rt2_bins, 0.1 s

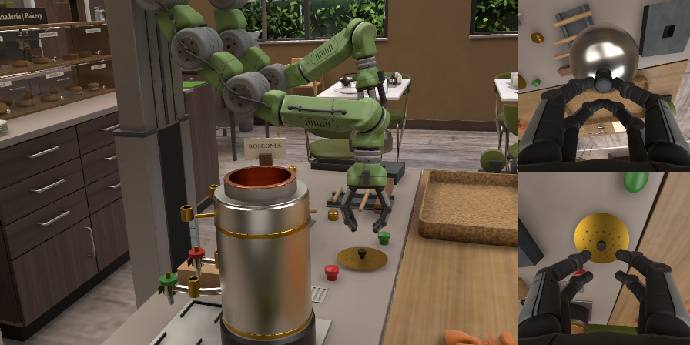R 605 -256 833, 1 -19 -98, 99 16 -2, 34, tips 19 -25 147, 18 25 146, -18 25 146, -18 -25 146. L 552 197 1000, 20 -5 -98, 24 97 0, 21, tips 18 18 146, 18 -19 146, -18 -5 146, -18 5 146. Base. Camera 814 -1413 1331, -36 88 -29, 93 36 -5

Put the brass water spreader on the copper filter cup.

0 127 124 122 126 127 122 187 128 128 128 128 128 128 128 128 128 128 128 128 128 128 128 128 128 128 243 128 128 128 128 128 128 128 128 128 128 128 128 128 128 128
